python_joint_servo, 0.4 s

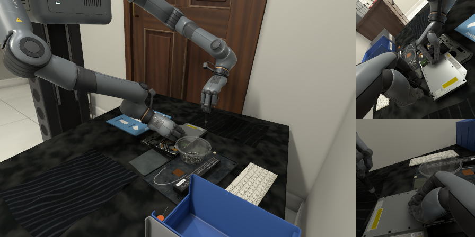R joints 36 12 -81 73 150 44 -26, 473 162 533, 25 74 -63, 95 -32 1, 0, tips 17 38 122, 24 50 125, 6 44 71, -13 40 63. L joints 25 59 -40 88 100 -60 -75, 522 276 620, 5 -2 -100, -9 100 -3, 8, tips 17 -34 123, 24 -57 124, 6 -59 124, -14 -43 56. Torso joints 527. Base. Camera 882 -468 960, -50 74 -44, 81 59 7
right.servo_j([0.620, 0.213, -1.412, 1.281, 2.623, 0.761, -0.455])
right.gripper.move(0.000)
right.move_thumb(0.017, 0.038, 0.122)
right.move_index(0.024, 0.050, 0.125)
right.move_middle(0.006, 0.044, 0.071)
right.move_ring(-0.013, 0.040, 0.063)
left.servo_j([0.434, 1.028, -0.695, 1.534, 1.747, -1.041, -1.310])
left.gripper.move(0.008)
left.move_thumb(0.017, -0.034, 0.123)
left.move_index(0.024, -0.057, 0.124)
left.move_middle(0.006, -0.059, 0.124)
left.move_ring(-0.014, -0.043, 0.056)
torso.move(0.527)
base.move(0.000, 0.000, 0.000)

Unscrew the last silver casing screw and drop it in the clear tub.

right.servo_j([0.621, 0.213, -1.413, 1.281, 2.626, 0.764, -0.459])
right.move_thumb(0.016, 0.039, 0.122)
right.move_index(0.024, 0.052, 0.125)
right.move_middle(0.006, 0.044, 0.072)
left.servo_j([0.200, 1.098, -0.687, 1.837, 1.072, -0.622, -0.234])
left.gripper.move(0.000)
left.move_thumb(0.022, -0.069, 0.106)
left.move_index(0.023, -0.039, 0.116)
left.move_middle(0.006, -0.039, 0.112)
left.move_ring(-0.013, -0.042, 0.057)
torso.move(0.525)
